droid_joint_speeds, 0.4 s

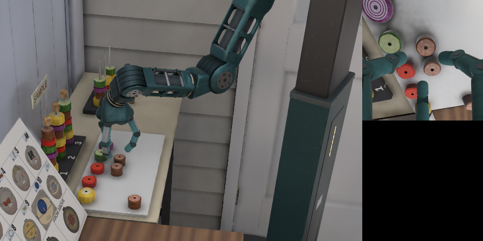R joints -64 20 85 -41 -98 -104, 328 344 76, 1 0 -100, -94 35 -1, 51, tips 0 -34 153, 29 17 153, -29 17 153. Torso joints 727. Base. Camera -451 1400 894, 42 -77 -48, -86 -51 6

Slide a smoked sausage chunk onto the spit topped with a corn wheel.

[-0.13, 0.05, -0.20, 0.01, 0.05, 0.19, 0.65, 0.000, 0.000, 0.000, 0.000, 0.000, 0.000, 0.000, 0.000, 0.000, 0.000, 0.000, 0.000, 0.000]
